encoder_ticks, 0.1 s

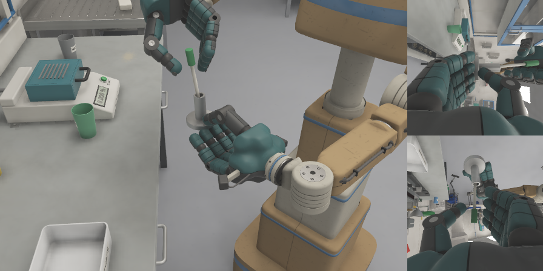R joints 28 40 110 -98 90 69, 535 -175 408, 27 70 -66, -88 46 13, 42, tips 0 -36 180, 43 32 183, 14 32 183, -14 32 183, -43 32 183. L joints 35 0 54 88 -88 89, 543 -103 262, -14 -99 -8, 1 -8 100, 5, tips 0 20 179, 43 -11 183, 14 -11 183, -14 -11 183, -43 -11 183. Torso joints 712. Camera 1064 325 783, -59 -51 -63, -66 75 0
2372,2505,3302,937,3077,2832,42,0,-36,180,43,32,183,14,32,183,-14,32,183,-43,32,183,2451,2045,2662,3054,1047,3057,5,0,20,179,43,-11,183,14,-11,183,-14,-11,183,-43,-11,183,712

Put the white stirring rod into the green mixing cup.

2366,2532,3311,966,3036,2863,42,0,-35,180,43,32,183,14,32,183,-14,32,183,-43,32,183,2451,2045,2661,3056,1047,3056,0,0,-2,169,43,-1,179,14,0,178,-14,0,178,-43,-1,179,712
